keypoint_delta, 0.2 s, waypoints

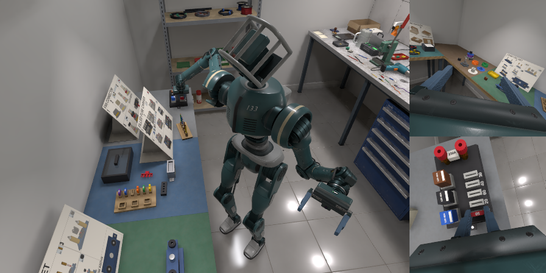R -208 961 1577, -5 90 44, 99 0 11, 28. L 334 718 420, -68 7 -73, -73 -5 68, 110. Base. Camera 1029, -3 65 76, 100 4 0

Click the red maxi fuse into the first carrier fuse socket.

R500500500490500499510500501 L500500500 B500500500
